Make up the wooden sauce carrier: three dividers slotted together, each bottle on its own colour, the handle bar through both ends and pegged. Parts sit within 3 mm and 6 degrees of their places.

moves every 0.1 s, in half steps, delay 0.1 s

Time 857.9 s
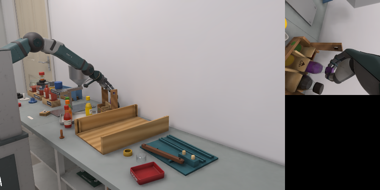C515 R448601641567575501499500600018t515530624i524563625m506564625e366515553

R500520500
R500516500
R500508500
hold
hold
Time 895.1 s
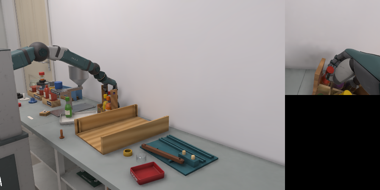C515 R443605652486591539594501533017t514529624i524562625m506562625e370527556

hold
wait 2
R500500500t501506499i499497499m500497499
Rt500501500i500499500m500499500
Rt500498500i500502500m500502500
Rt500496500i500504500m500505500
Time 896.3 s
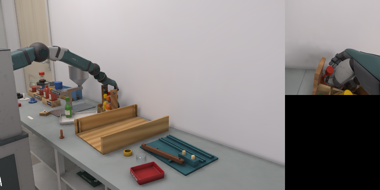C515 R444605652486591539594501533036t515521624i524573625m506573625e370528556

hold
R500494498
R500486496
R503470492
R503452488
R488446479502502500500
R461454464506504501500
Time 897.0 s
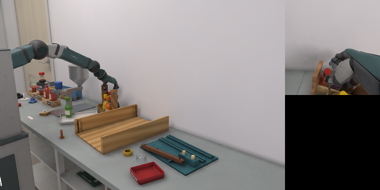C515 R444599650486591539594500533036t515521624i524572625m506573625e369523555

R434466454508504501500
R416478450510504503500
R408486449512504503500
R406488447512504503500
R405488447512504505500
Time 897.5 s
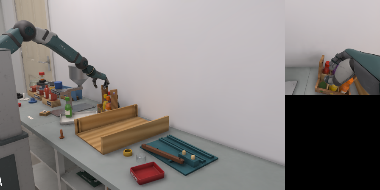C515 R427591639487587547596499529036t515521624i524572625m506573625e359500546

R404490449512502505500
R406490451512502505500
R406490451512502505500
R406490451512500505500
R406490451512500505500
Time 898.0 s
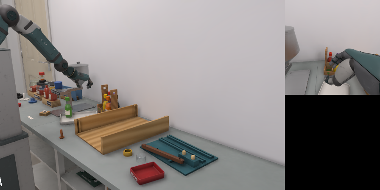C515 R403587625486581557596499526036t515521624i524572625m506573625e346484535

R412496456512500505500
R423508461510498505500
R446524475506498505500
R473540489
R490542499
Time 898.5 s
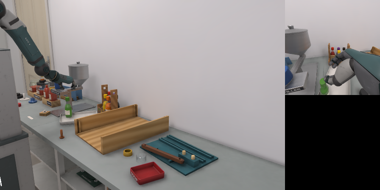C515 R383588613483575564596499526036t515521624i524572625m506573625e338478529

R498530502
R498516502
hold
hold
hold
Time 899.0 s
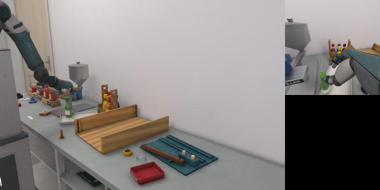C515 R382595613482575564596500527036t515521624i524572625m506573625e341481533

hold
hold
R500506504t500498500i500502500m500501500
R497516508
R494530518500498500500i500501500
R494540524500496500500m500501500
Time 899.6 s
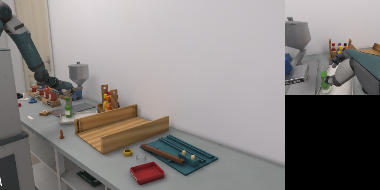C515 R381597614482574564596500527038t515520624i524574625m506573625e341482534

R494540526500496498500
R494534524500496500500
R495524516
R495514510502498500500
R498506504
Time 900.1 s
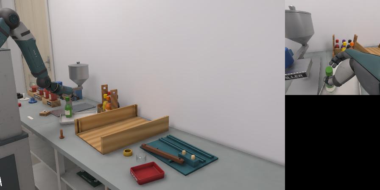C515 R380606620480574564595500530039t515520624i524574625m507574625e345488543

hold
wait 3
R500500500t500505500i500495500m500495500
hold
Ri500495500m500495500
Rt500504500i500495500m500495500
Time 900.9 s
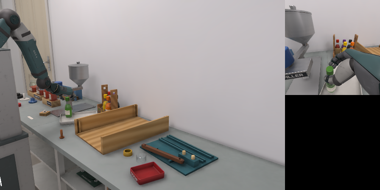C515 R380606620480574564595500530031t515524624i524570625m506570625e345489544

Ri500495500m500495500
Rt500503500i500495500m500495500
Rt500503500i500495500m500495500
Rt500504500i500495500m500495500
Rt500499500i500497500m500494500
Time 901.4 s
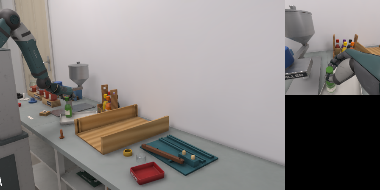C515 R380606620480574564595500530021t515527624i524563626m506564626e345489544

Rt500504499m500498499
Rt501509498i499497499m500497498
Rt501515496i499495498m499496497
hold
Rt501513497i499493498m499493498
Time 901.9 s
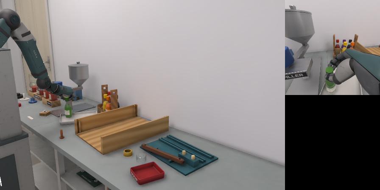C515 R380606620480574564595500530018t515528624i524562626m506562625e345489544

hold
hold
R500490500m500493497
R500476500
R500454500500500500500
R504434500
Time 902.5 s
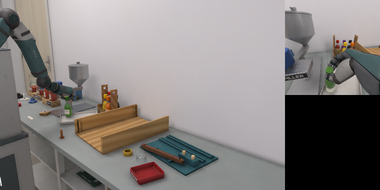C515 R380604620480574564595500530018t515528624i524562626m506562625e344488543

R525424510500502500500
R550428521500506500500
R575448531500508500500
R591466537500510500500
R597474537500510500500
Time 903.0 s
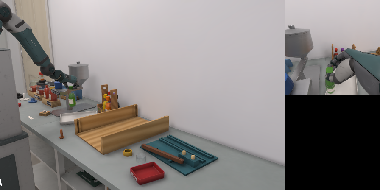C515 R389587624482574564596500527018t515528624i524561626m506561625e341482534

R599474537502510500500
R599472537502510500500
R597474535500510500500
R591476533500508498500
R582480528502506498500
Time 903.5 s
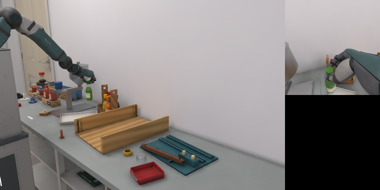C515 R414581635488575566598501518018t515528624i524561626m506561625e350489539

R568482522502506498500
R553486517
R535490511500504500500
R522492506
R510496501
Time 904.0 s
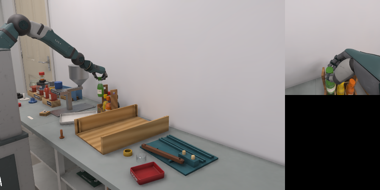C515 R430577642491574566599500513018t515528624i524561626m506561625e357496543

hold
hold
R500498500
hold
hold
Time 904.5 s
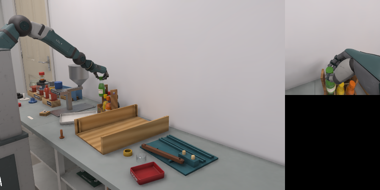C515 R432577642492574566599500513018t515528624i524561626m506561625e358496543

hold
R500508502
R501520506
R503540510500498500500
R503554512
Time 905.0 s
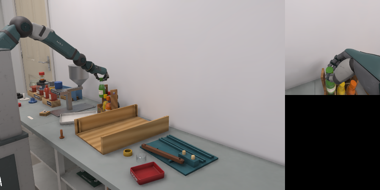C515 R432580643491574566599500513018t515528624i524561626m506561625e358497544

R503556508
R502550502500500500500
R500546500
R500544500
R500542500
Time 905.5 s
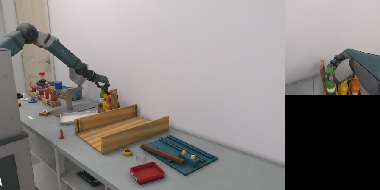C515 R432594645491575566599500514018t515528624i524561626m506561625e362505549

R500542498
R500536498
R500528498
R498522500
R498516500
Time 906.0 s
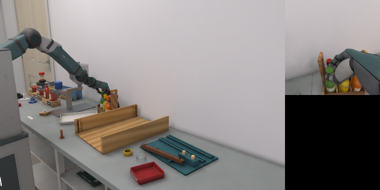C515 R433604645491575566599500513018t515528624i524561626m506561625e364511551

R500508500t501514496m500495498
R500502498
hold
hold
hold
Rt500507499i499496499m500497499
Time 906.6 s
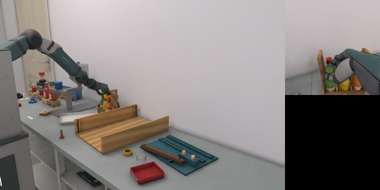C515 R433605645491574566599500513018t515529624i524562626m506562625e365512552

Rt500499500i500499500m500499500
Rt500498500i500502500m500502500
Rt500496500i500504500m500504500
Rt500492500i500511500m500511500
hold
Rt500497500
Ri500502500m500502500
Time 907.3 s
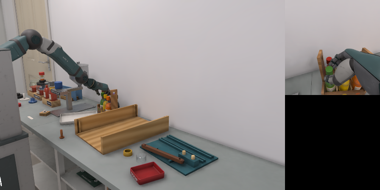C515 R432605644491575566599500513035t515521624i524571626m506571626e365512552

hold
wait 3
R500496498
R501486494
R501470486
R500452478498502500500
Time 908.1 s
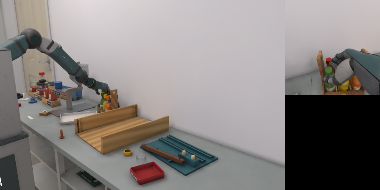C515 R433603644491575566599500513037t515521624i524573626m506573626e365511551

R479454468494498497500
R447470463488488495500
R419490462483480492500
R405502461479476492500
R401508463479474492500
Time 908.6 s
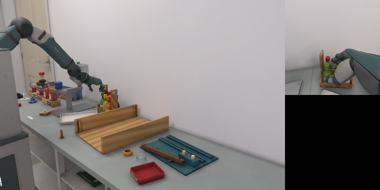C515 R421596634489581558597497522037t515521624i524573626m506573626e358498545

R399510464479472492500
R397510464479470490500
R397510464479470490500
R403510467479470492500
R410510472481472492500
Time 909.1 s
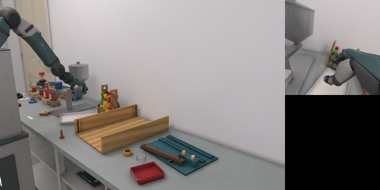C515 R395599623485591538588495547037t515521624i524573626m506573626e347488540

R422508477484476495500
R438506480488480495500
R455504486492486497500
R470502493494490497500
R484502497
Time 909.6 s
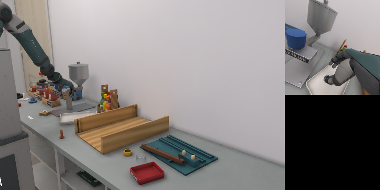C515 R379601616484595525578496563037t515521624i524573626m506573626e340483536

hold
R498500500
hold
hold
B499500500
B495500500
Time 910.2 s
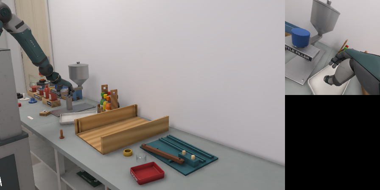C515 R378601616484596524577497564037t515521624i524573626m506573626e340482536

B489500499
B482500499
B476500499
B470500499
B465500498
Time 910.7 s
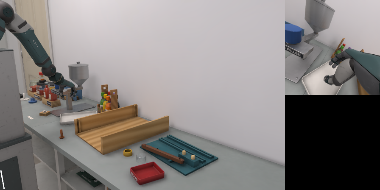C515 R384601610484596524577497564037t515521624i524573626m506573626e345482532

B460500498
B455500498
B450500498
B445500498
B442500497
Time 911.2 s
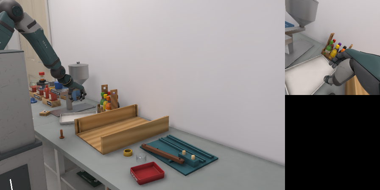C515 R403601595484596524578497563037t515521624i524573626m506573626e362482517

B438500497
B434500497
B431500497
B429500497
B427500497
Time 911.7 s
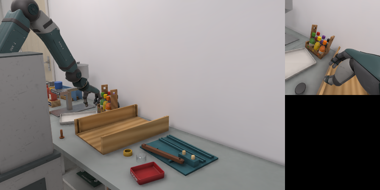C515 R431601572484596525578497562037t515521624i524573626m506573626e388482495

B426500497
B425500497
B424500496
B424501496
B425501497
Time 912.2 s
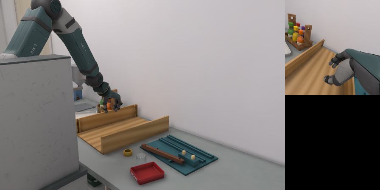C515 R462601545485596525579497561037t515521624i524573626m506573626e418482469

B426500499
B427500499
B429500497
B432500497
B435500497
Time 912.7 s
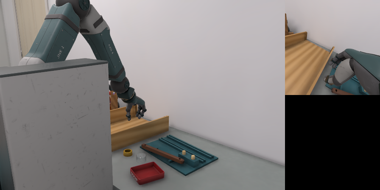C515 R492601519485596525579497561037t515521624i524573626m506573626e448482443

B438500497
B442500497
B445500498
B450500498
B455500498
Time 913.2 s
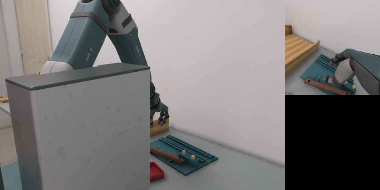C515 R516601497485596525580497560037t515521624i524573626m506573626e473482421

B460500498
B465500498
B471500499
B477500499
B483500499
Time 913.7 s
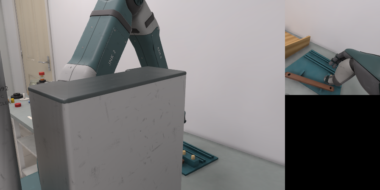C515 R531601484485596525580497560037t515521624i524573626m506573626e488482407

B489500500
hold
hold
hold
hold
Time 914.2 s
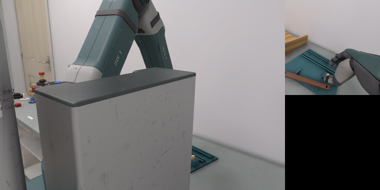C515 R534601481485596525580497559037t515521624i524573626m506573626e492482404

hold
R496508502498498500500t500502500i500498500m500498500
R491518505498494498500
R485536513494490497500
R476554516492486497500
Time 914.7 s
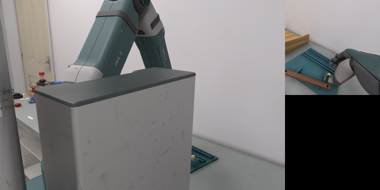C515 R533603482486596524579497562034t515522624i524571626m506571626e492483405

R470570521490482495500
R466578523490480495500
R470574521492482495500
R479566514494486497500
R489554507
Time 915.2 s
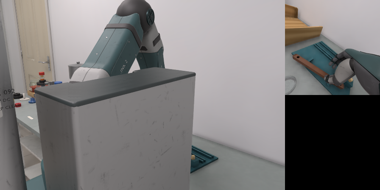C515 R526622487486598513568499574033t515523624i524571626m506571626e495493417

R494544503500498500500
R498532502
R500520500
R500508498500500500500
R500502500
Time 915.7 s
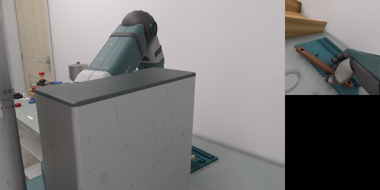C515 R525631487486598512566500575033t515523624i524571626m506571626e497500423

hold
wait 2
Rt500505500i500493500m500494500
hold
Ri500493499m500494499
Rt500504500i500493499m500494499
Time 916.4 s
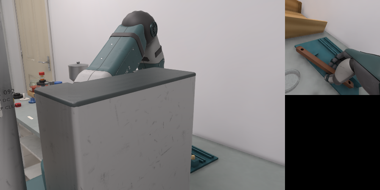C515 R525631487487598512566500575025t516526624i524566626m506567626e497501424

Rt500504500i500494500m500494500
Rt500504500
Rt499504500i500495500m500495500
Rt499500500i500498500m500494500
hold
